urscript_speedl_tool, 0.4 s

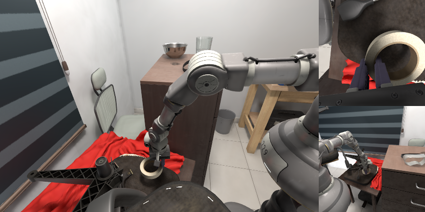R -23 658 488, -1 100 1, -100 -1 -8, 17. Camera 1434, -2 53 85, 100 4 0

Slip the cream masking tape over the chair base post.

speedl(in_tool([0.007, 0.017, -0.222, 0.01, 0.01, 0.05]), a=5)
rq_move(254)
